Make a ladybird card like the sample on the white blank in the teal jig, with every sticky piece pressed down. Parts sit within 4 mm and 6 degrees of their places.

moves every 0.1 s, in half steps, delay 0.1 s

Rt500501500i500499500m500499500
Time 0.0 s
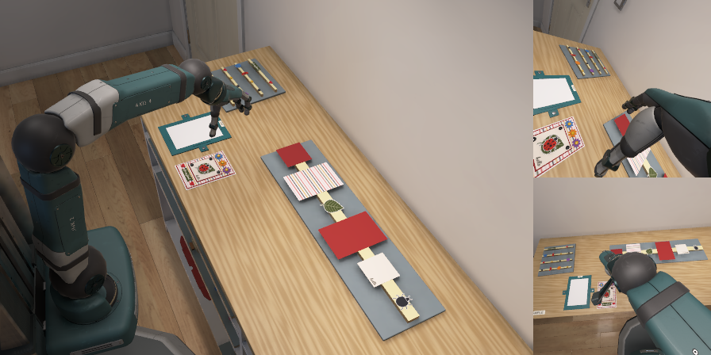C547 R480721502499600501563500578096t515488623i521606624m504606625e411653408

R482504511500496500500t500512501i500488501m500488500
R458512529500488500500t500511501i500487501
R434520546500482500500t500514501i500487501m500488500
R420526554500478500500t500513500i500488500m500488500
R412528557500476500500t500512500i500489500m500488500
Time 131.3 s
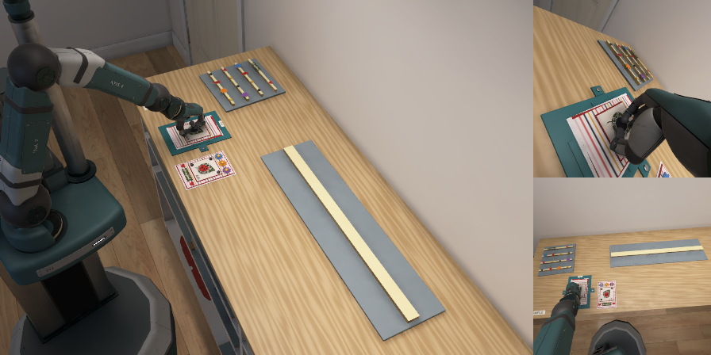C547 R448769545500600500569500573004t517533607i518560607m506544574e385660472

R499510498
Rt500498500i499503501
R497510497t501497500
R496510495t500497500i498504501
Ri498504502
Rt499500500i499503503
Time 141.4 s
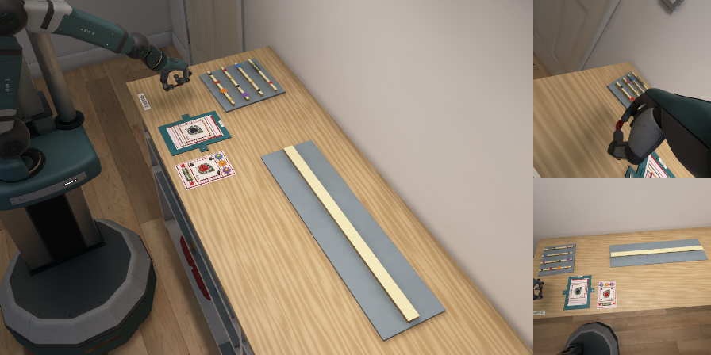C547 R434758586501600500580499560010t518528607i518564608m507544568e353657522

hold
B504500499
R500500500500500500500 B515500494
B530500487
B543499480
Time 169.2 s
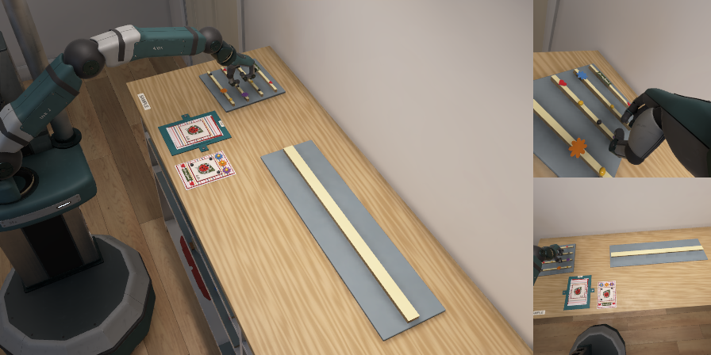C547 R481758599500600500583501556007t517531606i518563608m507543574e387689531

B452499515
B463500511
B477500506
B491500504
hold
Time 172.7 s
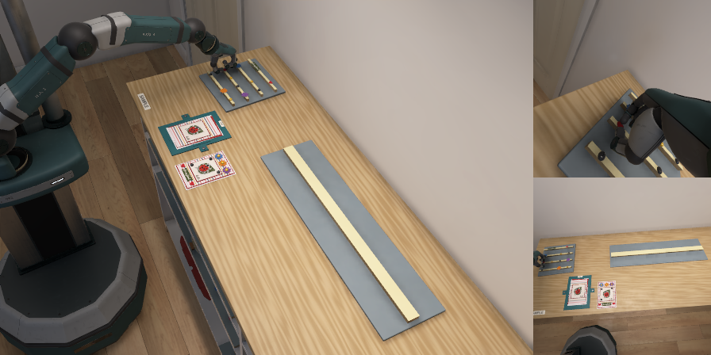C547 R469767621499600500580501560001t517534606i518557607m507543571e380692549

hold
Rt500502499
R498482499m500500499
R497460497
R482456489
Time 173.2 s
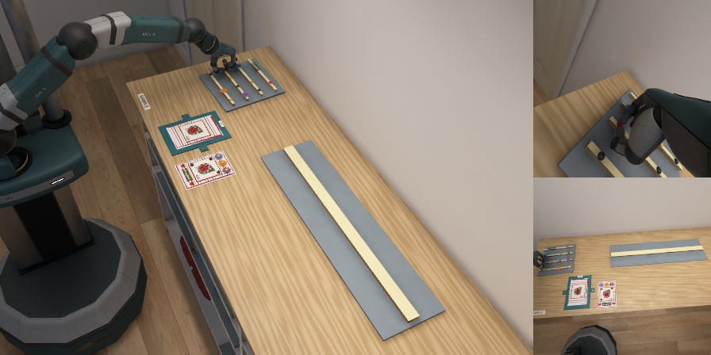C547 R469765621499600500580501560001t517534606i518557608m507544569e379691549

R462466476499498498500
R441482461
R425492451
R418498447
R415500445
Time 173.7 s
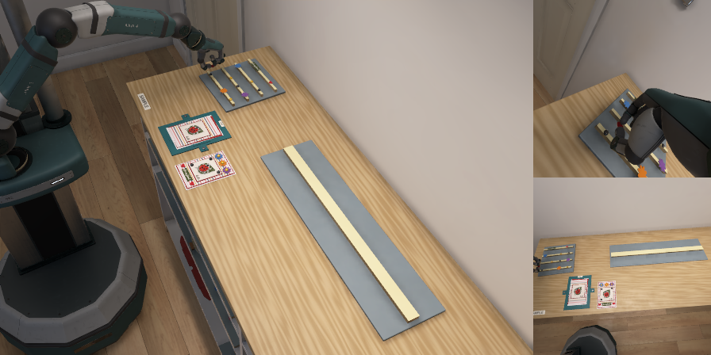C547 R455759611501600500580499560001t517534606i518557608m507544568e366673540

R415500445
R415500445499498502500
R415500445
R416502447
R418502449500498500500
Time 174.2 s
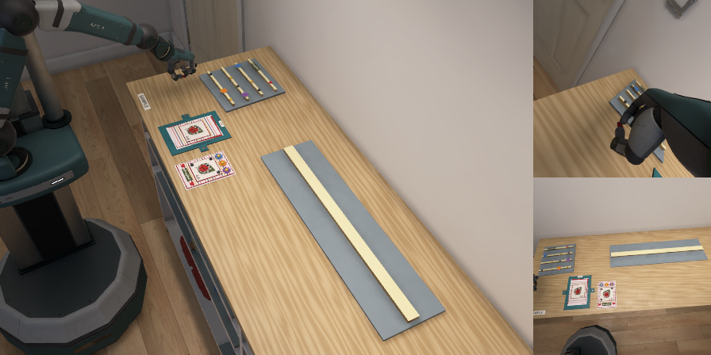C547 R433759597500600500579500561001t517534606i518557608m507544568e350660528

R421500450
R431500456499498502500
R444500464
R467500478
R485500490
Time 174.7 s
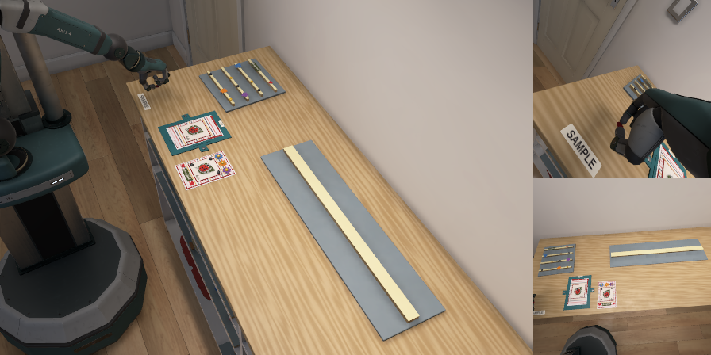C547 R415759585500600500578500562001t517534606i518557608m507544568e338655519

hold
hold
hold
B506500497
B519500489
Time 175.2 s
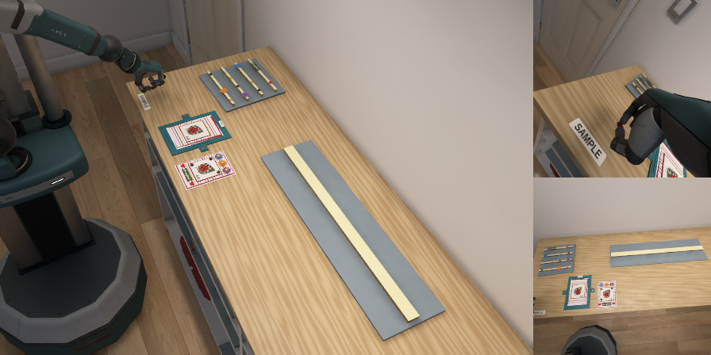C547 R414759584500600500578500562001t517534606i518557608m507544568e338655518

B535499479
B547499472
R501500498 B551499472
B546499474
B534499479
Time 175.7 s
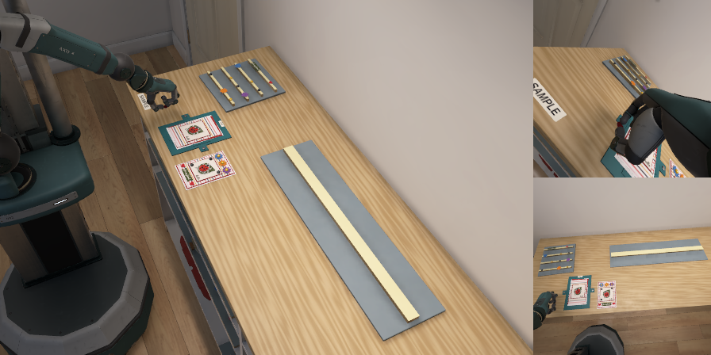C547 R431759554500600500584500555001t517534606i518557608m507544568e349655496

B518500490
R497500505
hold
hold
hold
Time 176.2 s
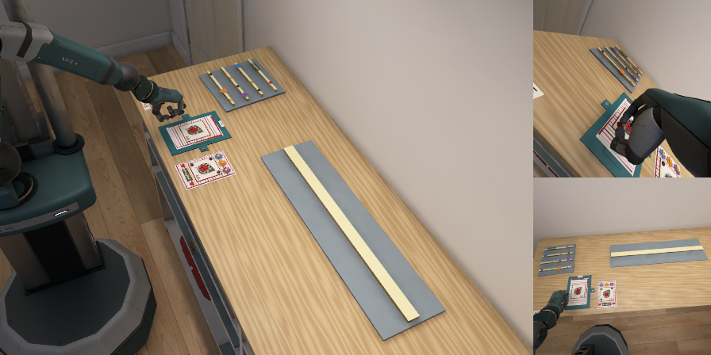C547 R433759549500600500585500553001t517534606i518557608m507544568e350655492

hold
R501520502
R502538501
R502540501
R502532499
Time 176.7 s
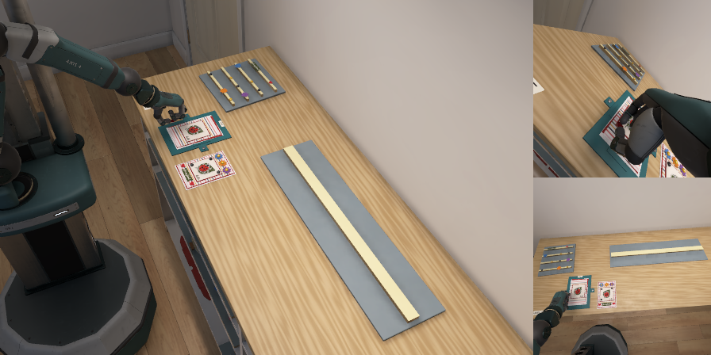C547 R434765549499600500585500553001t517534606i518557608m507544568e354656494

R500526500
R500520500
R500512500
Rt500501500
Ri500499500
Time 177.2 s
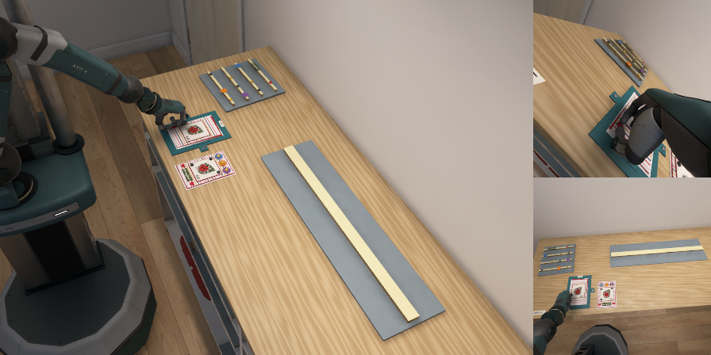C547 R434770549500600500585500553001t517534606i518557608m507544568e357657495

Rt500499500i500501500
Rt500497500i500503500
hold
Rt500499500i499503500m500500502
Ri499502500m500500504
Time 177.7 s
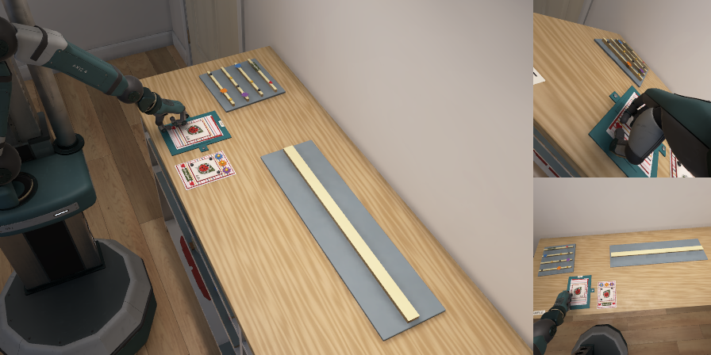C547 R434770549500600500585500553005t517531606i518560608m507544569e357657495

Rm500500505
Ri500501500m500500502
R500496500m499500502
hold
R500496500
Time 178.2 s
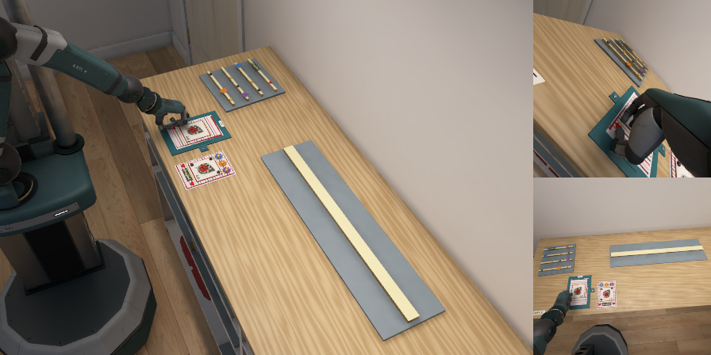C547 R434769549500600500585500553005t517532606i518562608m506543573e356657495

Rm500500501
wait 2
R498500499t500501500i500499500
Rt500502499i500498499m500500498
R495500497t500501500i500499500m500501500
R495500497t500502499i500498499m500500499
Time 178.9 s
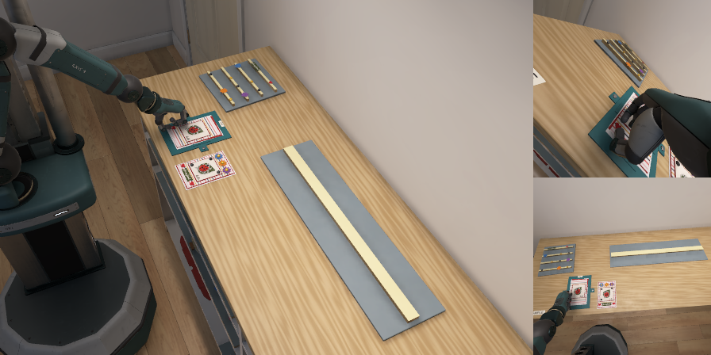C547 R433769549500600500585500553004t517533606i518561607m506543573e356657495

R495500497t500503501i500496501m500500501
R495500497m500500501
R497504497t500503501i500495501
R498510499i501494500
R500512500t500502500i501494499
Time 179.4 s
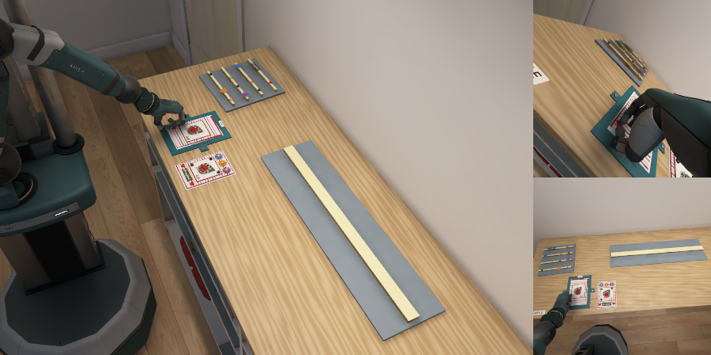C547 R432769548500600500585500553000t518537607i518557609m506543574e356657495

R500510500t500502499
Rt500502500
Rt500499500i499505501
R495508497498498501500i499506501
R494506495i499507501
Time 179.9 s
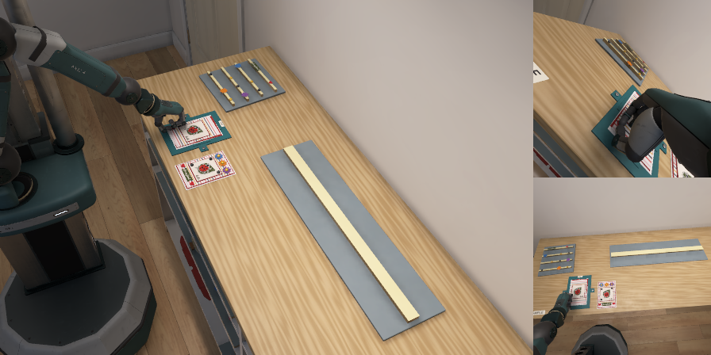C547 R432770548500600500585500553000t518538607i519553606m506543574e356657495

hold
R498506499i499505503
Ri499505503
Ri498505504
R499504498t500498500i498507504
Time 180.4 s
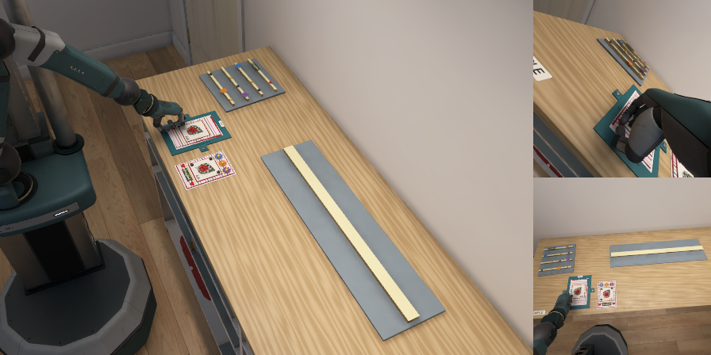C547 R432770548500600500584500554000t518537607i519557606m506543574e356657495

R499498498i498507504
R504486499501502502500i498507504
R514464504
R529448513t500494501i499505499
R555458526500502500500i500501498
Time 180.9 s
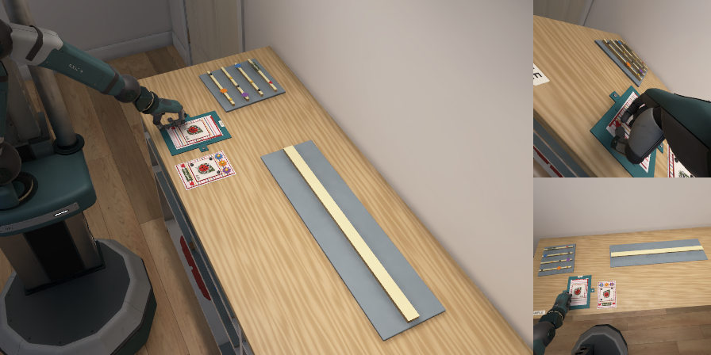C547 R434765549500600500585500553004t517535606i517564611m506543574e354656494

R581480537i500499498
R593494542500502500500t500499499
R595494541t500500499
R595494541501502498500i500499499
R596496543
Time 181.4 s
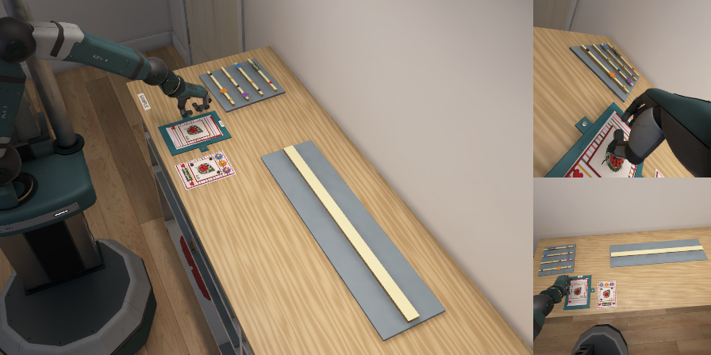C547 R456760559499600500586501552009t517530606i517565608m506543574e370664502

R594496544502502499500
R593494542502502499500
R595496541502502499500
R595496541501502498500
R593496542
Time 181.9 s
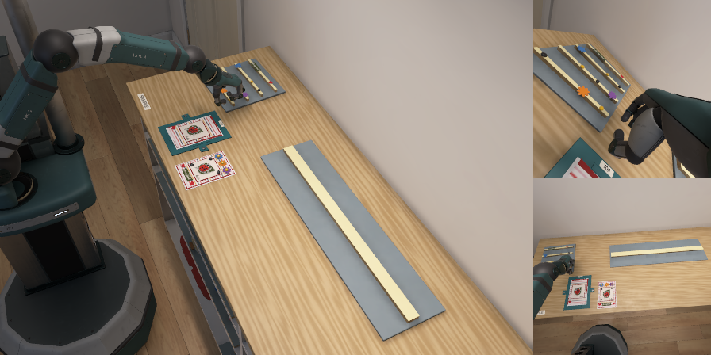C547 R481759570499600500587501550008t517530606i518564608m506543574e387680512

R586494539
R575496535
R560498526502502499500
R534498515
hold
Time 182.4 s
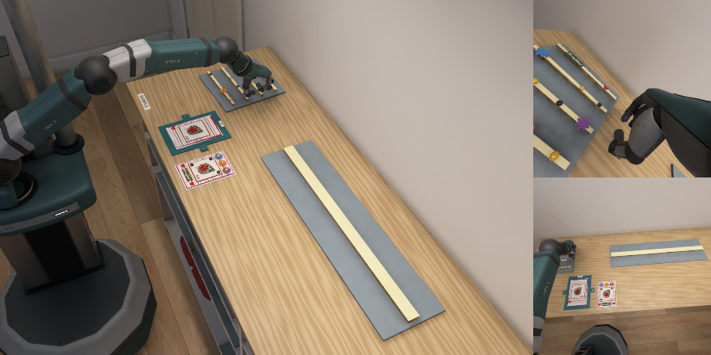C547 R500759579499600500587501549008t517530606i518564608m506543574e400702518

hold
hold
B500500499
R500498500 B500500490
B500500475
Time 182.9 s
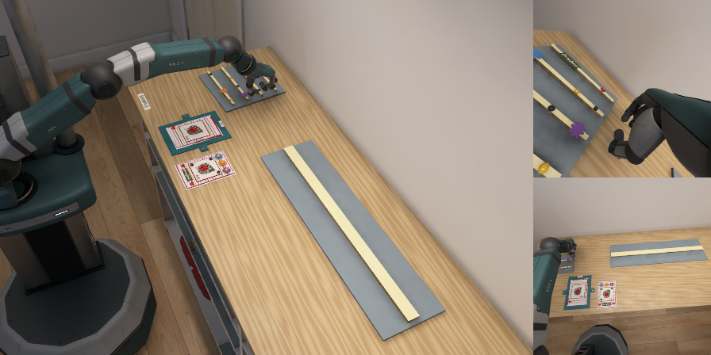C547 R501758579500600500588500548008t517530606i518564608m506543574e400701518

R501500498 B500500457
R501500496500500500500 B500500444
B500500435
R499498498 B500500432
B500500435
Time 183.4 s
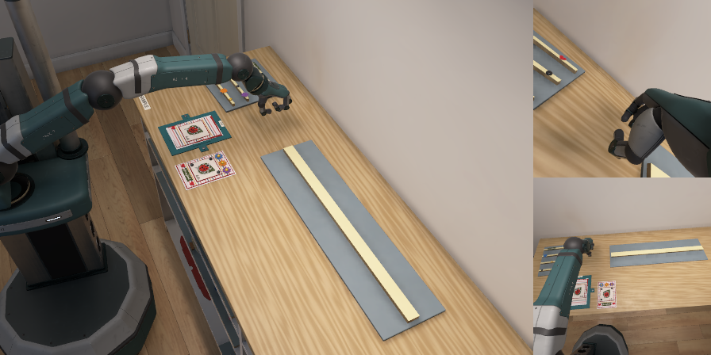C547 R514758545500600500595500531008t517530606i518564608m506543574e404701502

B500500444
B500500457
R501500502 B500500473
R501500502 B499500490
R499500504 B490500500
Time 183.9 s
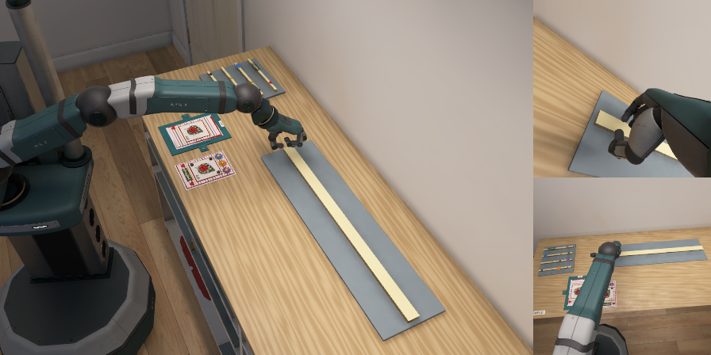C547 R520758514500600500599500515008t517530606i518564608m506543574e404702492

B475500502
B460500502
B449500502
B444500502
B442500502
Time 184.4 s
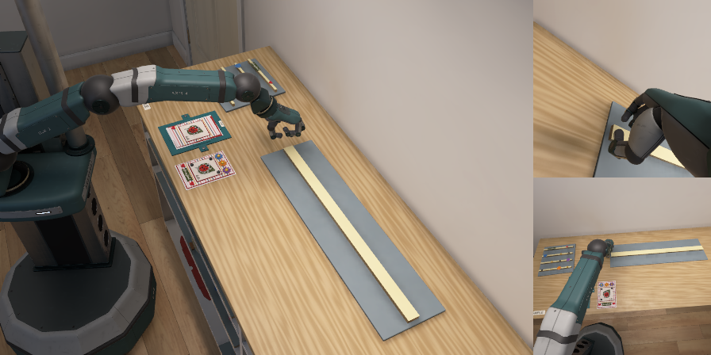C547 R518758532500600500599500515008t517530606i518564608m506543574e403702513

B446500502
B455500501
B467500500
B483500500
B495500505
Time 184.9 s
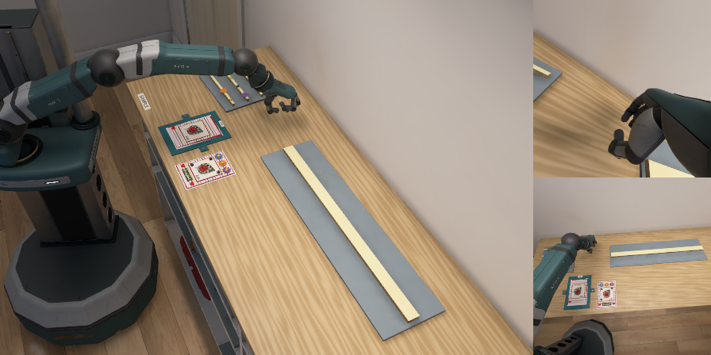C547 R516758557500600500599500516008t517530606i518564608m506543574e401702534

B501500516
B501500532
R500500506 B500500549
R499498504 B500500560
B500500566
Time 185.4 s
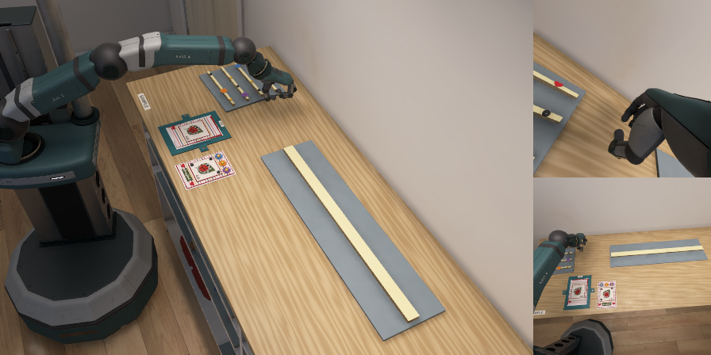C547 R513758579500600500596500527008t517530606i518564608m506543574e401702545

B500500567
R498500501 B500500561
B500500552
R499500498 B500500537
R501500498 B499500521
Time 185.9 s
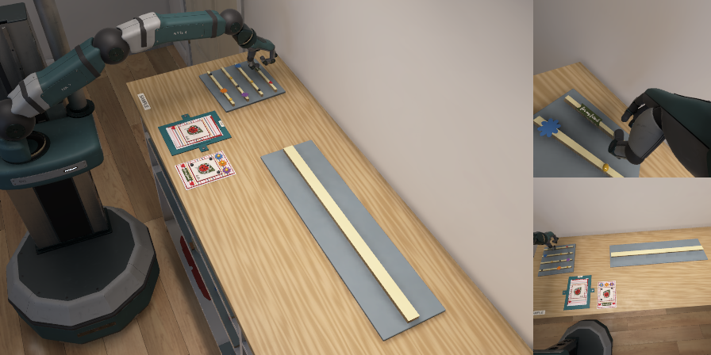C547 R499758620500600500588500548008t517530606i518564608m506543574e397702561

hold
R501500498
hold
hold
R498498501
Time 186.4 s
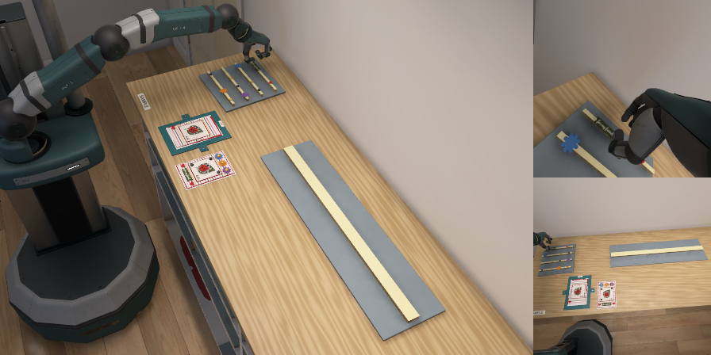C547 R497758623500600500587500549008t517530606i518564608m506543574e397702561

hold
hold
hold
R496514507500498500500
R493528512
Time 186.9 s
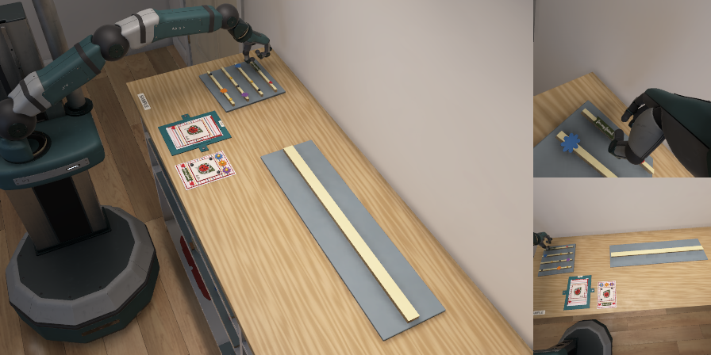C547 R497759624500600500587500550008t517530606i518564608m506543574e397702562

R494534514500496500500
R495530510
R495524506
R499518502
R500510500
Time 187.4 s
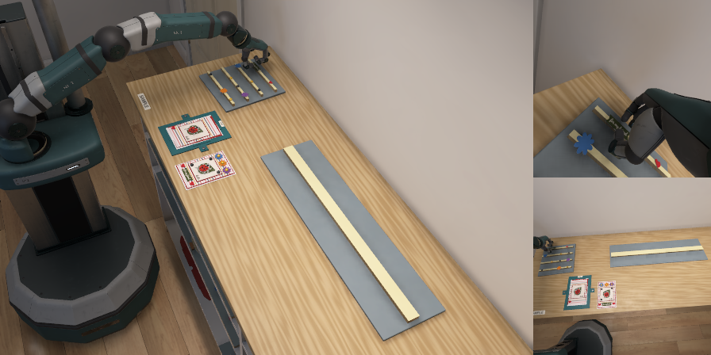C547 R495767626500600500586500551008t517530606i518564608m506543574e397704563

hold
hold
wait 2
Rt500505500i500495500
hold
hold
